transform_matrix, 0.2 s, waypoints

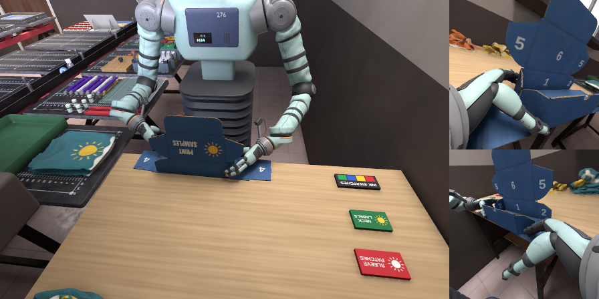R 350 -141 22, -26 74 -61, 94 34 0, 81, tips 13 -10 103, 17 87 105, 3 88 106. L 442 92 23, 2 -91 -42, -99 4 -12, 81, tips 15 17 100, 18 -98 99, 4 -95 103. Base. Camera 1010 165 562, -76 -11 -64, -12 99 -3
right matrix: -0.208 0.942 -0.265 0.350 0.577 0.337 0.744 -0.141 0.790 0.002 -0.614 0.022; gripper: 0.081; thumb: 0.013 -0.010 0.103; index: 0.017 0.087 0.105; middle: 0.003 0.088 0.106
left matrix: -0.127 -0.992 0.019 0.442 -0.415 0.035 -0.909 0.092 0.901 -0.123 -0.416 0.023; gripper: 0.081; thumb: 0.015 0.017 0.100; index: 0.018 -0.098 0.099; middle: 0.004 -0.095 0.103
base: 0.000 0.000 0.000

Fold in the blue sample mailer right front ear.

right matrix: -0.208 0.943 -0.262 0.363 0.579 0.334 0.744 -0.133 0.788 0.003 -0.615 0.022; thumb: 0.013 -0.011 0.104; index: 0.018 0.089 0.105; middle: 0.003 0.090 0.105
left matrix: -0.123 -0.992 0.012 0.442 -0.414 0.040 -0.909 0.092 0.902 -0.117 -0.416 0.022; thumb: 0.013 0.008 0.103; index: 0.017 -0.094 0.100; middle: 0.003 -0.087 0.104
